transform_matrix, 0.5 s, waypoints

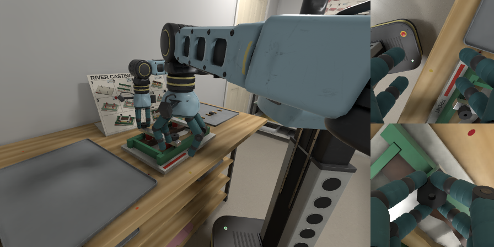R 579 -34 96, 0 0 -100, 31 -95 0, 3, tips 19 -13 131, 19 6 129, -19 13 131, -19 -7 129. L 394 238 171, 0 0 -100, 98 -22 0, 56, tips 19 36 131, 19 -36 131, -19 -36 131, -19 36 131. Base. Camera 352 587 376, 8 -92 -39, -99 -10 4
right matrix: 0.951 0.311 -0.001 0.579 0.311 -0.951 0.001 -0.034 0.000 -0.002 -1.000 0.096; gripper: 0.003; thumb: 0.019 -0.013 0.131; index: 0.019 0.006 0.129; middle: -0.019 0.013 0.131; ring: -0.019 -0.007 0.129
left matrix: 0.220 0.975 -0.002 0.394 0.975 -0.220 -0.001 0.238 -0.001 -0.001 -1.000 0.171; gripper: 0.056; thumb: 0.019 0.036 0.131; index: 0.019 -0.036 0.131; middle: -0.019 -0.036 0.131; ring: -0.019 0.036 0.131
base: 0.000 0.000 0.000

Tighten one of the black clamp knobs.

right matrix: 0.963 0.270 -0.001 0.580 0.270 -0.963 0.002 -0.033 0.000 -0.002 -1.000 0.097; gripper: 0.043; thumb: 0.019 -0.022 0.131; index: 0.019 0.037 0.131; middle: -0.019 0.023 0.131; ring: -0.019 -0.037 0.131
left matrix: 0.220 0.976 -0.004 0.394 0.976 -0.220 -0.004 0.239 -0.005 -0.003 -1.000 0.171; index: 0.019 -0.037 0.131
